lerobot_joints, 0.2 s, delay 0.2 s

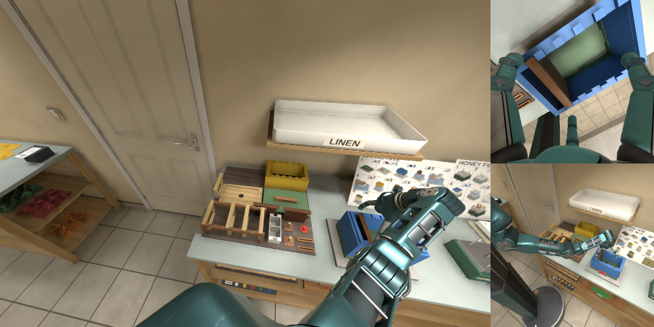R joints 2 55 58 33 -96 108, 680 23 1048, 12 -12 -99, -26 -96 8, 148, tips 0 -85 152, 74 43 152, -74 43 152. Torso joints 739. Base. Head 55 42. Camera 78 68 1641, 43 61 -67, 82 -57 0
{"j1.pos": 1.8, "j2.pos": 55.4, "j3.pos": 58.4, "j4.pos": 32.7, "j5.pos": -96.1, "j6.pos": 108.5, "grip.pos": 100, "thumb_x.pos": 0.0, "thumb_y.pos": -85.4, "thumb_z.pos": 151.9, "index_x.pos": 73.8, "index_y.pos": 42.6, "index_z.pos": 151.6, "middle_x.pos": -74.0, "middle_y.pos": 42.7, "middle_z.pos": 152.0, "t1.pos": 739.4, "forward.pos": 0.0, "left.pos": 0.0, "turn_left.pos": 0.0, "pan.pos": 55.0, "tilt.pos": 42.0}

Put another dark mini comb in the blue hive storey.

{"j1.pos": -3.1, "j2.pos": 51.0, "j3.pos": 69.3, "j4.pos": 33.5, "j5.pos": -102.4, "j6.pos": 113.6, "grip.pos": 79, "thumb_x.pos": 0.0, "thumb_y.pos": -68.6, "thumb_z.pos": 152.8, "index_x.pos": 54.4, "index_y.pos": 31.2, "index_z.pos": 152.5, "middle_x.pos": -55.8, "middle_y.pos": 32.4, "middle_z.pos": 152.9, "t1.pos": 739.4, "forward.pos": 0.0, "left.pos": 0.0, "turn_left.pos": 0.0, "pan.pos": 54.9, "tilt.pos": 42.0}
